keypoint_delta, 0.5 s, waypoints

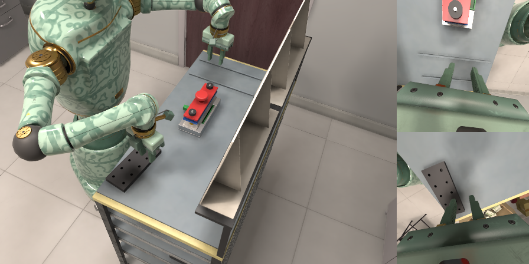R -120 855 604, 0 100 0, 77 0 -64, 30. L 105 834 1060, -2 100 -1, -86 -1 51, 39. Base. Camera 984, 3 77 63, 100 -4 0

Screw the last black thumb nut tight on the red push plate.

R500500500 L536518606496499493503500507 B500500500
